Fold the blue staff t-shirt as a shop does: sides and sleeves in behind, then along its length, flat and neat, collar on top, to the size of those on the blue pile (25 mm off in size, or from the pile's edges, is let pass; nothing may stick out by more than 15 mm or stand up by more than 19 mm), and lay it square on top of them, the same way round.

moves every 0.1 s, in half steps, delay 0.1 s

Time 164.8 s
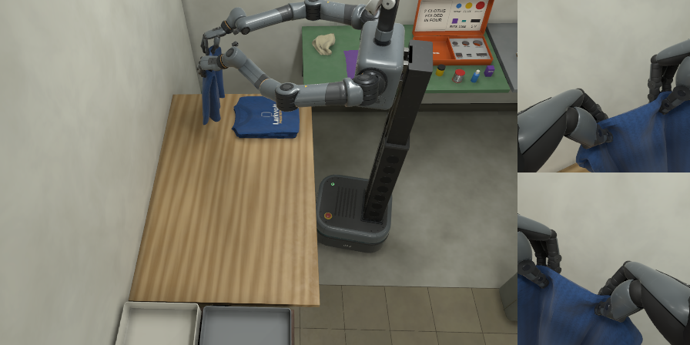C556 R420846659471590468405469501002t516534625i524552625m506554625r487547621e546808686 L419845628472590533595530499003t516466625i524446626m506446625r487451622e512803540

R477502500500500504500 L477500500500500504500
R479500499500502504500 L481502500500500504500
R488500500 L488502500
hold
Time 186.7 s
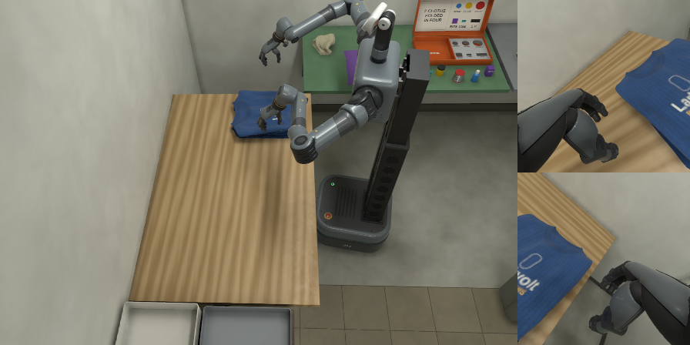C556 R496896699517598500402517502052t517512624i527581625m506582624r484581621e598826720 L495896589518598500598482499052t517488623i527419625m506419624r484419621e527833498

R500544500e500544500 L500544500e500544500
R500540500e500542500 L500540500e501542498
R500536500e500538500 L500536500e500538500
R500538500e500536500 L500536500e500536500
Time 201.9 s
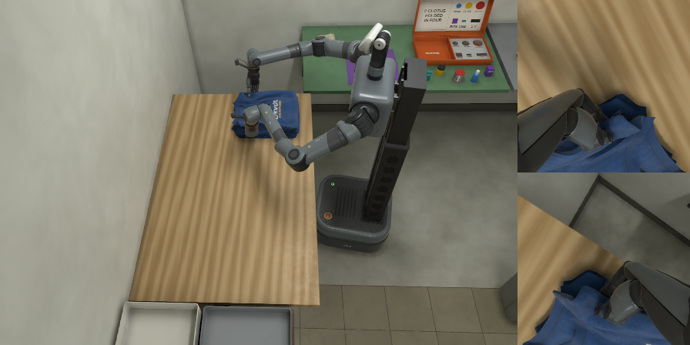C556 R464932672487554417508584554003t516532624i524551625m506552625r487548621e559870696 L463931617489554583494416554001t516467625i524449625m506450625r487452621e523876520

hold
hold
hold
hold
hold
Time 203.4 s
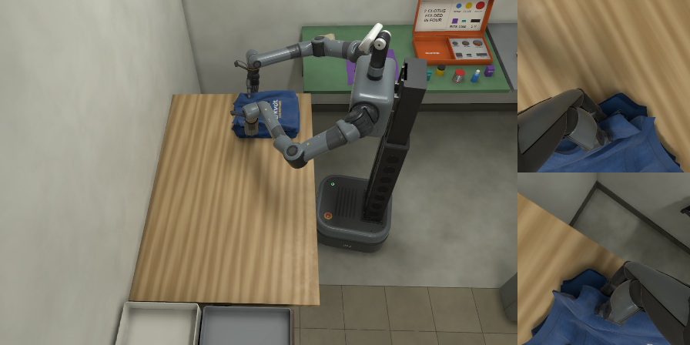C556 R464932671489560421509580560004t516534624i524554626m506555625r487554622e559869696 L463931618491560579494420560003t516466624i524447625m506446625r487449621e521874524

R500494493518496497500t500481500i502522498m500520500r498517499 L500494507480502498500t501520500i502477499m500478499r498479499
R499496495518496497500t500486500i501513498m500516499r499513498 L500496504480502498500t500513500i502481498m500482498r499485498
R498500496520496498500t500495500i500504499m500513499r499508498 L499500506478504498500t500504500i501490499m500488498r499494499
R498500496523496497500t501500500m500510499r500503500 L497500505478504498500r500499500
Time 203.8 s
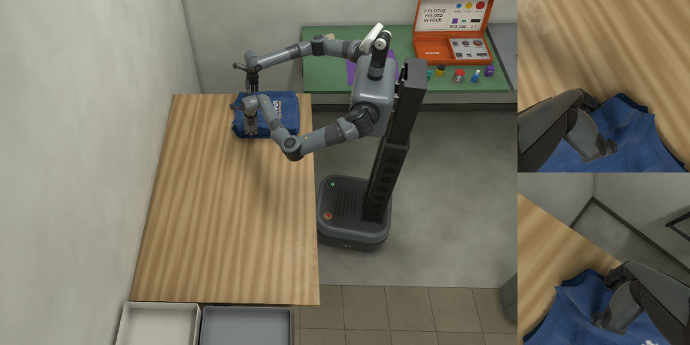C556 R464930670492571430508570571042t517517623i526576624m506574623r485576621e557867695 L463930619494571570494429571042t517483623i526424624m506424623r485422620e518870530

R499500495523496497500t500501500m500508500r500499501 L497500505477504500500m500494500r500502501
R498498492522496499500t500501500m500506501 L499498506477504500500m500497501
R500498493522496499500t500503500m500505501 L500498507477504500500i500499501m500499502
R499498495523496497500t500509499i500497500m500499501r500496500 L500498507478504498500i500501501m500502502r500501500
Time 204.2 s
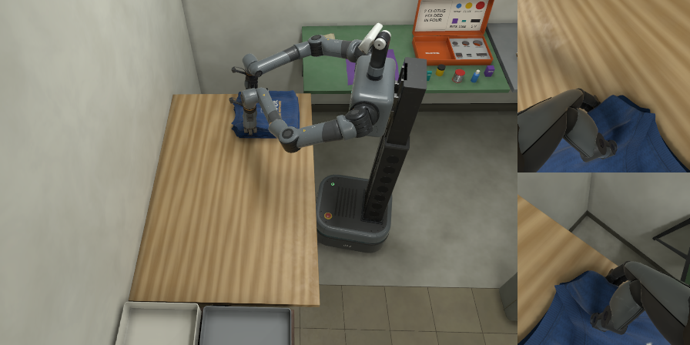C556 R464931669495582443506557582045t517517624i526576624m506582623r485577621e555866693 L463930620496582557496443582047t517483623i527420624m506418623r485423621e516867540

R499498495524496498500t501515497i499493499m500495500 L499496506478504498500m500504501
R499496495522496499500t501520496i499490499m500492500 L500496504477504500500i500503500m500505500
R501496498517496499500t501513497m500494500r500498500 L500496500483504501500i500503500m500504500
R501496503512494500500t500504500i500496500m500496500r500496500 L500498496488506500500
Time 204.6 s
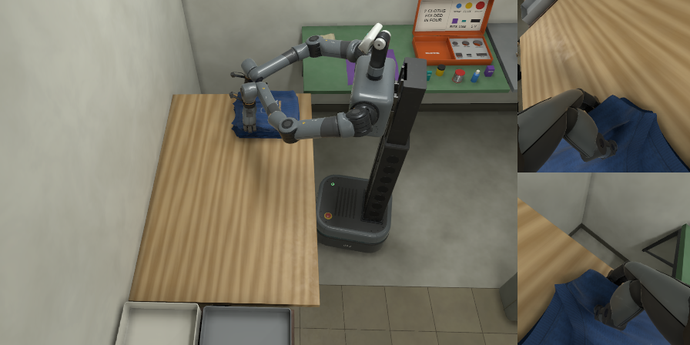C556 R464930669498590457504543590022t518534621i526569624m506577624r485573621e552864690 L463929621499591543498457590044t517483623i526422624m506422625r485424621e516864550

R502498508507494500500t500497501m500497500r500495500 L501496491491506499500
R502496513507496500500t499495502i500500501r500495500 L502496489493504500500
R502496515509496501500t499496501 L502496485493504500500
R502494515509496501500t500496501i500501500r500498500 L503496483493504500500
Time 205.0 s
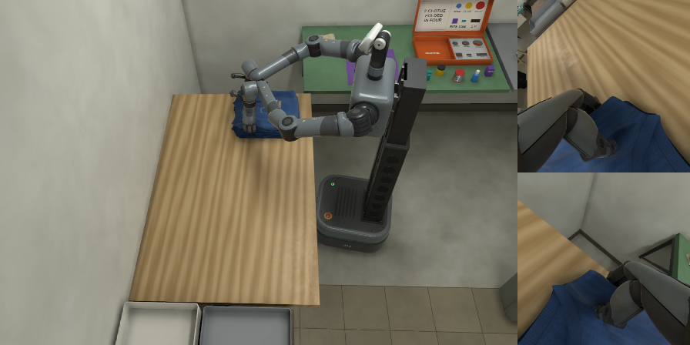C556 R464930671500593463501537593022t517532622i525567624m506574624r486568621e552864690 L463929619500593537502463593042t517483623i526424625m506424625r485424621e516863552

R504494516507496500500r500498500e500488507 L503496483493504500500
R505494515507496500500t500498501 L503496483493506500500
R505492515503494499500t500498501 L503492483496506500500
R506490517498492499500m500500501 L504490481500506500500
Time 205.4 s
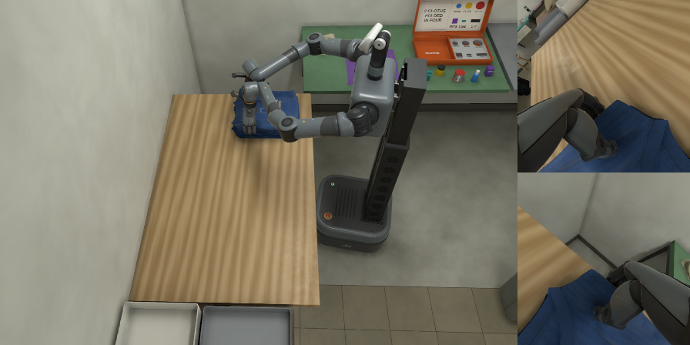C556 R465929674501595469498531595025t517529623i525568624m506573624r486566621e552862692 L464928615501595532505468595042t517483623i526424625m506424625r485424621e515862550

R506488517497492501500 L506488482503506499500
R507486516497492501500 L507484481505508499500e494488464
R508480519496494500500t500494500i500504501m500498500r499506500 L507480481505508499500
R508478519496492500500t500490500i501508501m500502500r499510500 L505478480503508499500
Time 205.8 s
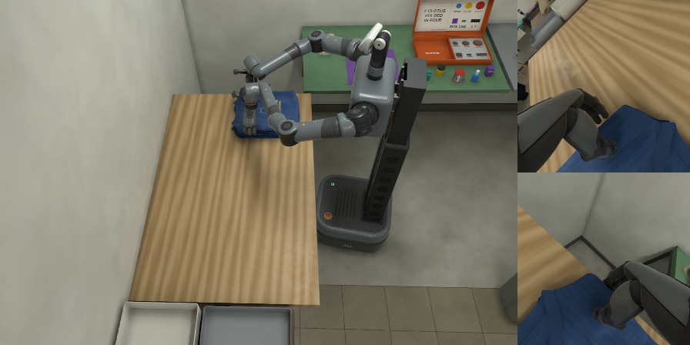C556 R466926678503594467492533594027t517527623i525568624m506573625r486566621e555861695 L465925611503594534510466593042t517483623i526424625m506424625r485424621e514861544

R507476520497492498500 L507478481503508499500
R508474521497492498500m500503500 L508474479503508499500
R508472521496494500500 L509472477503506499500
R509474520497494501500 L508474479503506499500
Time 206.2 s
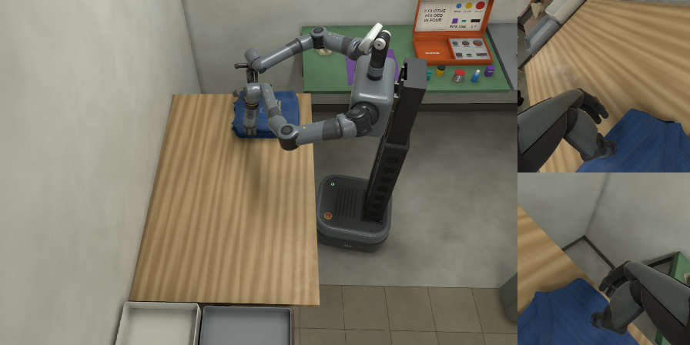C556 R468920683505593464487537592041t517518623i526576625m506576625r485576621e557858698 L467920606506593536516464592042t517483623i526424625m506424625r485424621e514859536

R504482512 L504484489503504499500
L502494497
R500500500
hold
